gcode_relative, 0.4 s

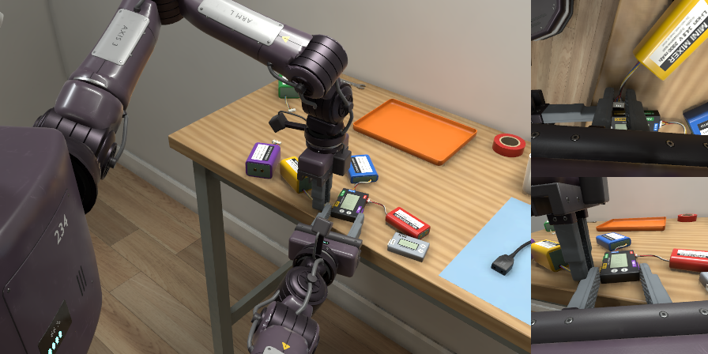R 467 365 14, 31 95 -5, 95 -31 0, 49. L 428 408 16, 0 0 -100, 41 91 0, 14. Camera 424 -413 668, -10 80 -59, 99 11 -2

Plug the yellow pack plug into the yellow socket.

T1 G91 G1 X-0.1 Y0.1 Z0.0 A0.0 B0.0 C0.0 S37.4
T2 G91 G1 X1.7 Y-0.5 Z0.3 A0.0 B0.0 C5.0 S5.0
